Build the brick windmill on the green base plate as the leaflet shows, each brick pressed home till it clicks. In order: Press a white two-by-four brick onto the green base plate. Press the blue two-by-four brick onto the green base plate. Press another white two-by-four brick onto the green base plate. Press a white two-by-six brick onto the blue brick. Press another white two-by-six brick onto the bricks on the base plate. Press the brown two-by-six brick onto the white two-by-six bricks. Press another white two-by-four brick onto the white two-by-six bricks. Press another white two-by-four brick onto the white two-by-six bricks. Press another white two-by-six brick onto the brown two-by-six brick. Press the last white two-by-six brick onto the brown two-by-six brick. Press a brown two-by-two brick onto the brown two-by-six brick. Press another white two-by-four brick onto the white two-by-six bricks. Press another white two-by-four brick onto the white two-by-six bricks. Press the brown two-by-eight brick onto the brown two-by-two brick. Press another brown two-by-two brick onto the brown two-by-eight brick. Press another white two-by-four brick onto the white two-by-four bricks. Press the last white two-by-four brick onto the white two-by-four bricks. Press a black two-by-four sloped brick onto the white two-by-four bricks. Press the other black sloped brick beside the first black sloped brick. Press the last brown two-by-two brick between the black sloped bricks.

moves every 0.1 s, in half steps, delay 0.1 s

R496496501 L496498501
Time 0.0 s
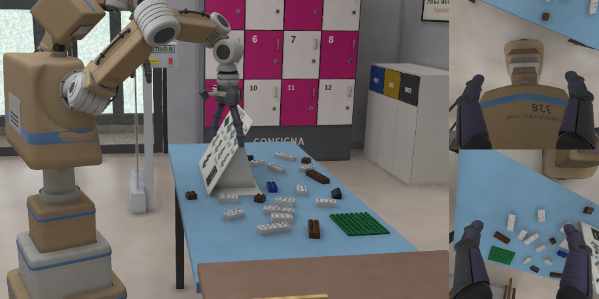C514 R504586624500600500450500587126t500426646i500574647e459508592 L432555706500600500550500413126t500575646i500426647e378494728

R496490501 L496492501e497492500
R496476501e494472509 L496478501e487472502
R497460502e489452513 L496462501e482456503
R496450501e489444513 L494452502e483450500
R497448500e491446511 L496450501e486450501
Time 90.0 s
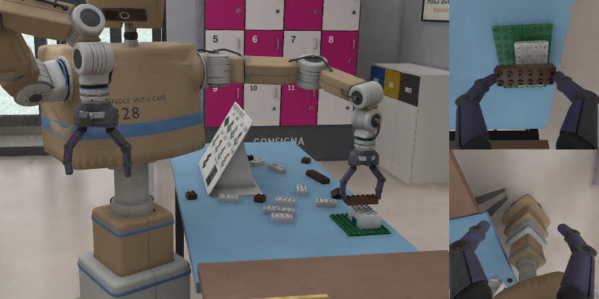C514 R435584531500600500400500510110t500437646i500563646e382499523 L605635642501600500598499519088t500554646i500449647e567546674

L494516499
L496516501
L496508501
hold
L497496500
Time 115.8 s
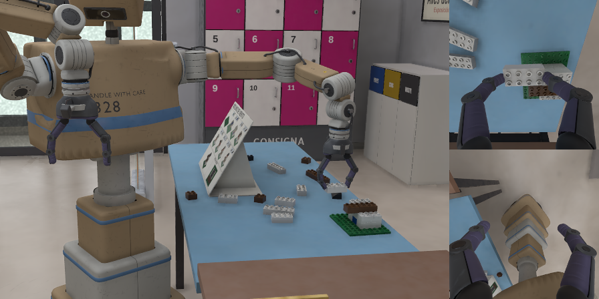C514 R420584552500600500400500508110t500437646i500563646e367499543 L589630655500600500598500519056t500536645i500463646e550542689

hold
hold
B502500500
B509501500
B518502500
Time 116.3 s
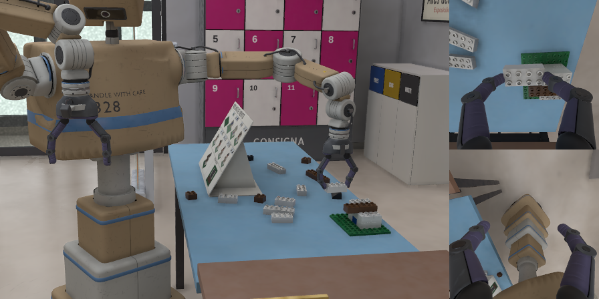C514 R420584552500600500400500508110t500437646i500563646e368499542 L589629655500600499598500519056t500536645i500463646e551542687

B526504501
B533504501
B537504501
B538505501
B537505501
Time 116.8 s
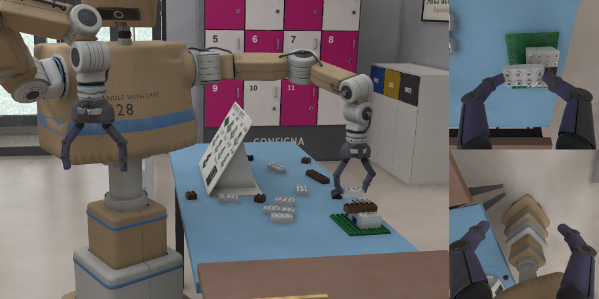C514 R433584540500600500400500508110t500437646i500563646e378499533 L601630644500600500598500519056t500536645i500463646e561542678

B532504500
B527503500
B519502500
B509501500
hold
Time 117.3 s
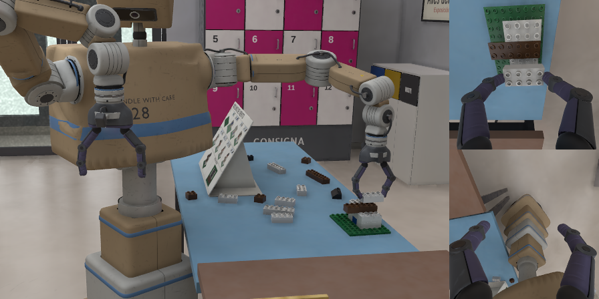C514 R443584530500600500400500508110t500437646i500563646e390499522 L611630634500600500598500519056t500536645i500463646e572541668

hold
L494512502
L496528501501500502500
L497534500
L497528500
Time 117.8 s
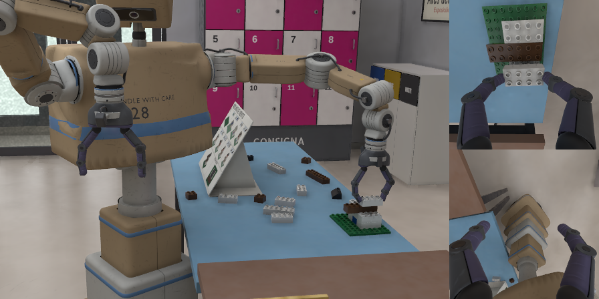C514 R443584530500600500400500508110t500437646i500563646e390499521 L611635634499600500598501519056t500536645i500463646e573544666

L495520504
L495512506
L497504502
L497500502
hold
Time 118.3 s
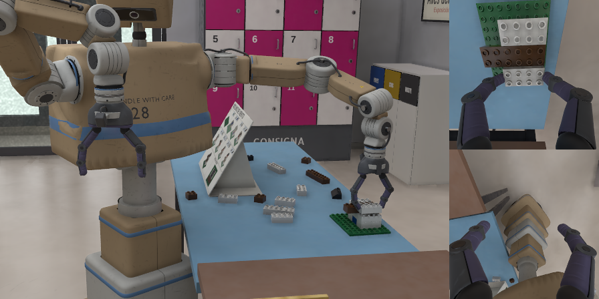C514 R443584530500600500400500508110t500437646i500563646e390499521 L611639635500600500598500519056t500536645i500463646e572546666

hold
L497496500
hold
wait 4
L497496500
hold
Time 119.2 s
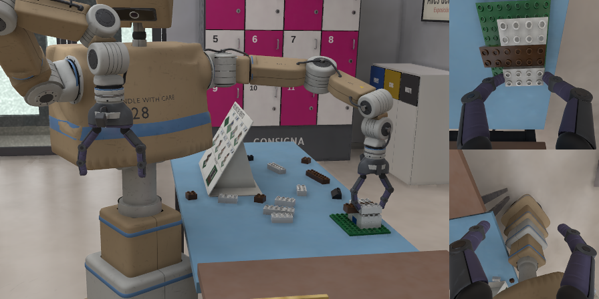C514 R443584530500600500400500508110t500437646i500563646e390499521 L611639635500600500598500519056t500536645i500463646e572546666

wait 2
L497496502
L498498504
L498502504
L497504502
L497504500
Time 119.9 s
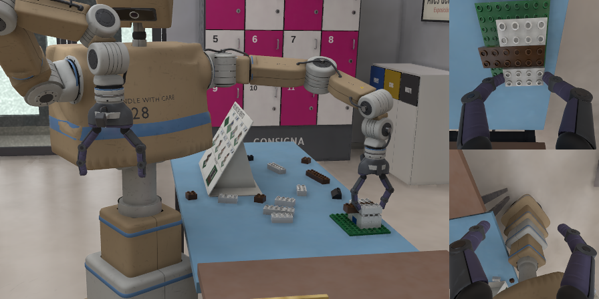C514 R443584530500600500400500508110t500437646i500563646e390499521 L611640635499600500598501519056t500536645i500463646e572547666

L497506500
L497512500
L496518501
L496522501
L497526500
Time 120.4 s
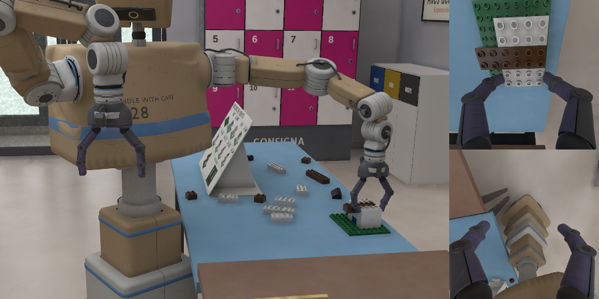C514 R442584530500600500400500508110t500437646i500563646e390499521 L611641635500600500598500520056t500536645i500463646e572548665

hold
hold
L497508502
L497498502
L497498502
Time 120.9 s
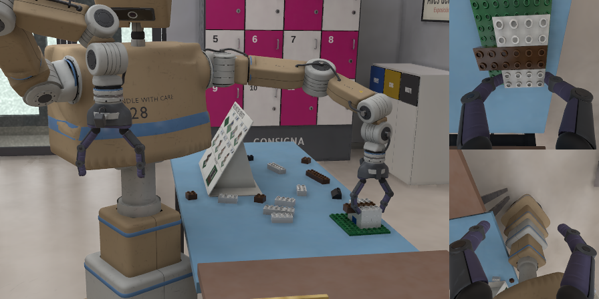C514 R443584530500600500400500508110t500437646i500563646e391499521 L611642635500600500598500519056t500536645i500464646e572548665

hold
hold
hold
L496496501t500472492i500540486
L497492500t500490499i500515498
L497490500t500501500i500499500
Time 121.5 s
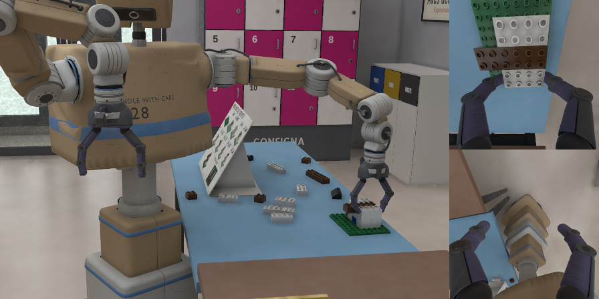C514 R443584530500600500400500508110t500437646i500563646e390499521 L611642635500600500598500519056t500536645i500463646e572548665

L496488501t500503500i500497500
L496486501t500505500i500496500
L497486500t500517500i500484500
L497488500t500523500i500476500
L494488499499502498500t500519500i500480500
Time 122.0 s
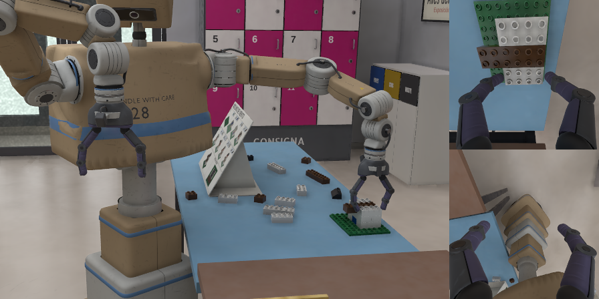C514 R443584530500600500400500508110t500437646i500563646e390499521 L611639635500600500598500519080t500549646i500453647e572547666

L481474491499508498500i500489500
L466460480500518500500i500497500
L449472470502532499500
L437494461502544499500
L434508457501552502500
